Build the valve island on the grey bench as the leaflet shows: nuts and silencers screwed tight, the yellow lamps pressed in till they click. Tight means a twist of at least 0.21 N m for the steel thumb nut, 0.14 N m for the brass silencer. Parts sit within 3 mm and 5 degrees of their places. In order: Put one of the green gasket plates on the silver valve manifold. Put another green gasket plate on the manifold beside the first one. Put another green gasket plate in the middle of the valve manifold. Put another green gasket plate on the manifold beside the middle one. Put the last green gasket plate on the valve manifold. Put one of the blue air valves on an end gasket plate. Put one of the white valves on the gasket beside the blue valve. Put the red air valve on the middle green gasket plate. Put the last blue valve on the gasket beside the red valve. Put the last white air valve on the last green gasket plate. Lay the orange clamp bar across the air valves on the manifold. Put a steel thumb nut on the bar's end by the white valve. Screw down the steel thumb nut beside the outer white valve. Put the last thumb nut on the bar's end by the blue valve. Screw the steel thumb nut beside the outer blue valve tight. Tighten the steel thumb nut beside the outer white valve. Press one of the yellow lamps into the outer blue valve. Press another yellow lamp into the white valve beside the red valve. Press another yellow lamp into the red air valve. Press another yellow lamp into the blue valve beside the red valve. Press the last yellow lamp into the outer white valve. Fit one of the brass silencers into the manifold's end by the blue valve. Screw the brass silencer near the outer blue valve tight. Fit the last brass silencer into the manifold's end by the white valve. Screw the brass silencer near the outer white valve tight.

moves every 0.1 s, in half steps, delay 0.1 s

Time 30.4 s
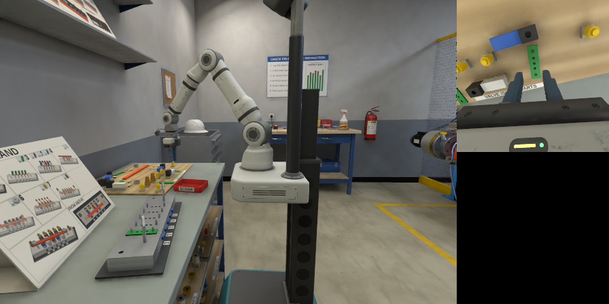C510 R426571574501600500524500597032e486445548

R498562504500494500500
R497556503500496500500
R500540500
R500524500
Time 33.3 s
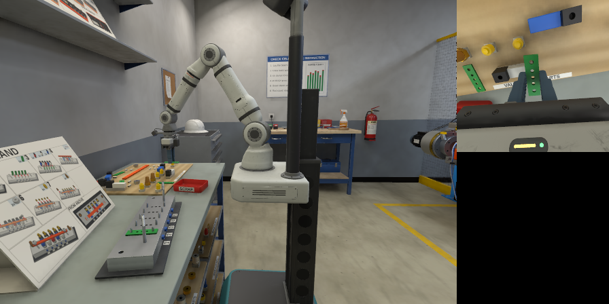C510 R428568555501600501517499599021e490441538

R514488392499496498500
R513488390499496498500
R514486389497494500500
R514486392497494500500
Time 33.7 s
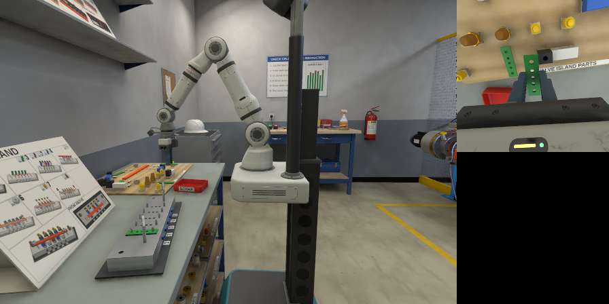C510 R431566531501600501513499599021e494438527

R514486392500494500500
R513488390500494500500
R513488390
R511486392497496500500
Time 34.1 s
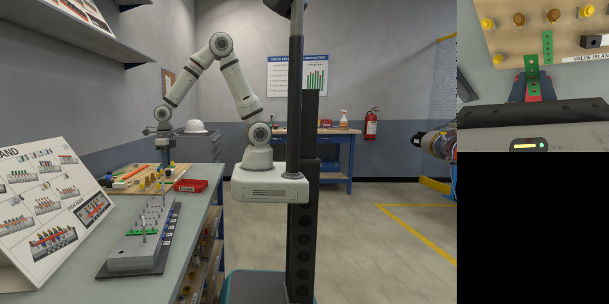C510 R435563508500600501508499600021e498436518

R513486390497494500500
R513486390499494498500
R513486390499494498500
R513488390499494498500
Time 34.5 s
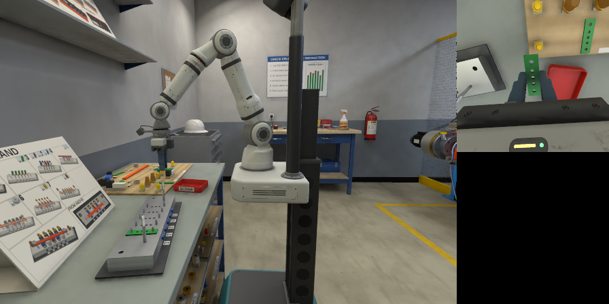C510 R438560484500600501505499600021e500436509

R513488390
R512486389498496501500
R510486390498494501500
R513486390497494500500
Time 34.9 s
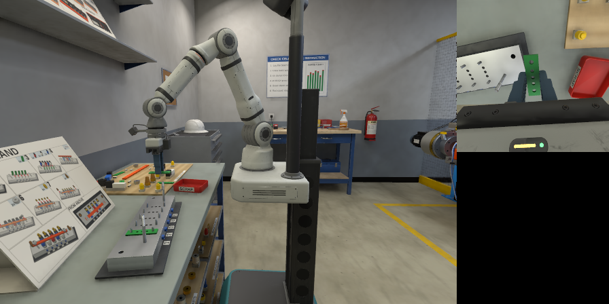C510 R440557463501600501502499600021e500438500

R513488390499494498500
R513488390499494498500
R513488390
R513490390498496501500
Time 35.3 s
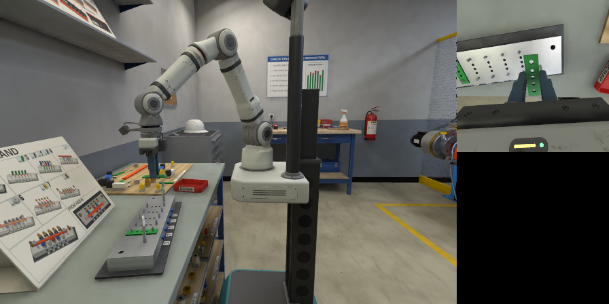C510 R444554437500600501497499600021e500442489

R511496392500494500500
R511514394499494498500
R511536403499494498500
R509560425
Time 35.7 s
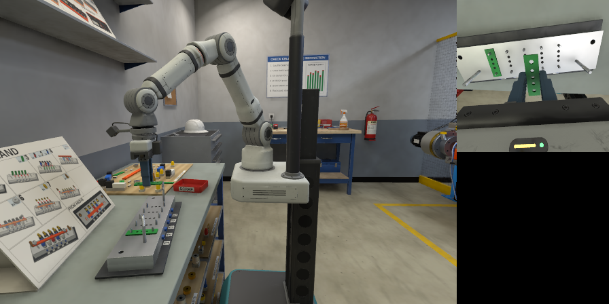C510 R447554413501600501493499600021e498449476

R507576451498498501500
R503568476
R499546493
R500522500
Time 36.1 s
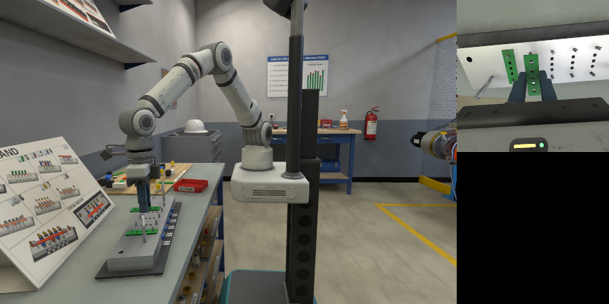C510 R448568401500600501491499600021e494459466

R500508500
hold
hold
R500508500
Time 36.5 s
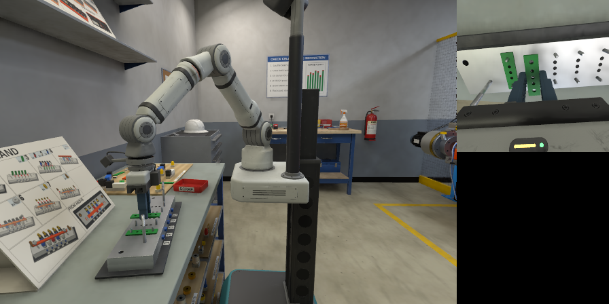C510 R448571401500600500491500600021e494460465

R498516501
R498520501
R500518500
R500520500
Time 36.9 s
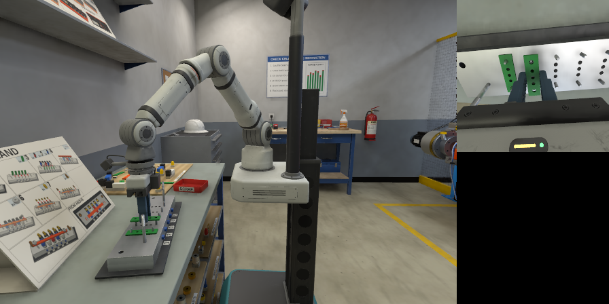C510 R448574401500600501491499600021e493461464

R500520500
R500512500
R500504500
hold
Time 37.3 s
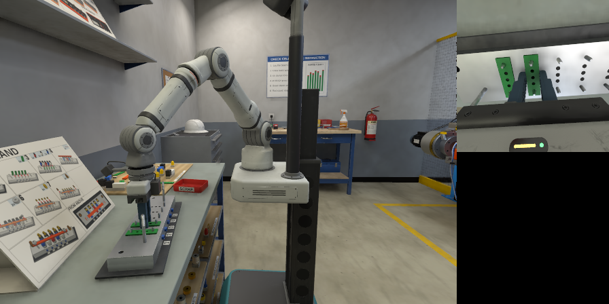C510 R448578401500600501491499600021e492463462

hold
R500502500500500500515
R500502500500500500509
hold
hold
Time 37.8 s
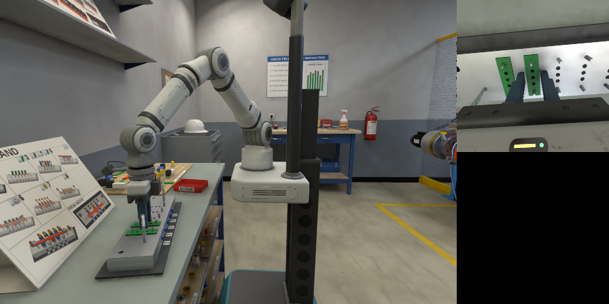C510 R448578401500600501491499600031e492463462

R500488500
R500464503
R497446521
R493440556500502500500
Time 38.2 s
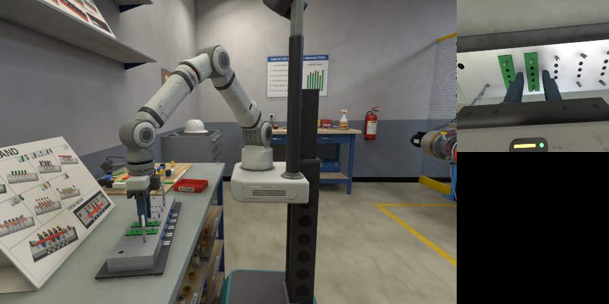C510 R448573402500600501491499600030e493462464

R487454586500504500505
R483476602500504500500
R483496608500504500500
R484504610502504499500
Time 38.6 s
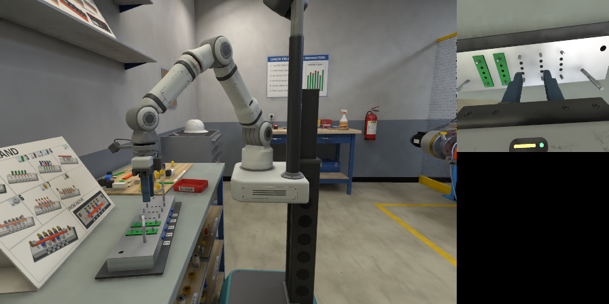C510 R446565418500600500493500600034e495451475

R484506610502504499497
R484506610501504502500
R484506610501504502500
R484506610
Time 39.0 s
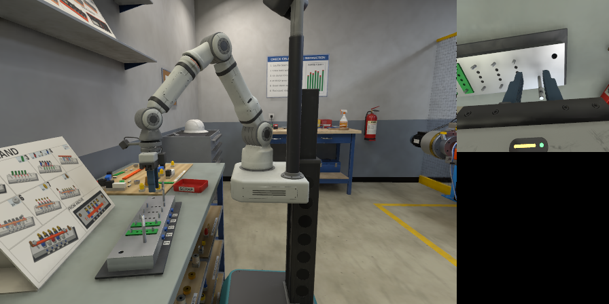C510 R441566444500600500497500600032e494445488

R483506608502504499500
R483504608
R484506610501504502500
R483506608501504502500
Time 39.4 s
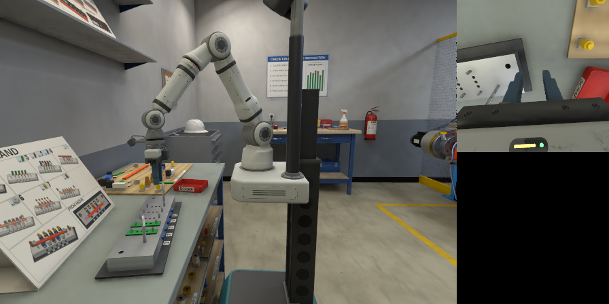C510 R437568468501600500499500600032e493441499

R483506608500504500500
R483504608500504500500
R484506610503506500500
R483506608
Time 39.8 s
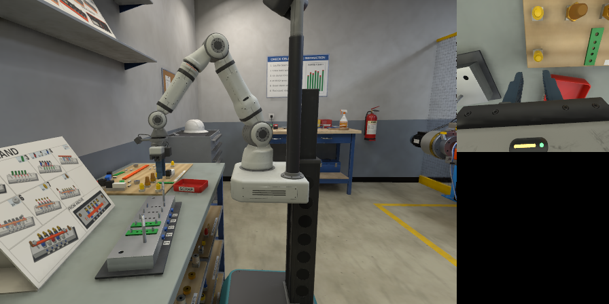C510 R434569492501600499502501600032e492440509

R483506605501504502500
R485506601500504500500
R487504586
R489502560503502500500
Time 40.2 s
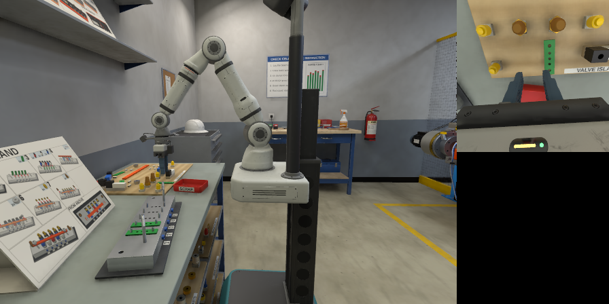C510 R431570514501600499505501600032e490440519

R492502533
R496500514
hold
hold
